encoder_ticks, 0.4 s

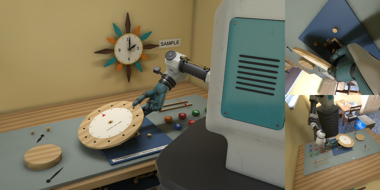R joints 21 40 74 89 -87 102, 505 -336 131, 35 94 -1, 0 -1 -100, 5, tips 15 43 123, 23 62 124, 6 63 124, -10 42 56, -22 42 51. Torso joints 451. Base. Camera -109 524 590, 52 -77 -37, -83 -56 0
2283,2508,2891,3061,1059,3212,5,15,43,123,23,62,124,6,63,124,-10,42,56,-22,42,51,451,0,0,2048

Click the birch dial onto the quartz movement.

2294,2572,2754,3134,1012,3077,0,20,76,104,21,47,119,6,49,118,-10,42,56,-22,42,51,451,0,0,2048
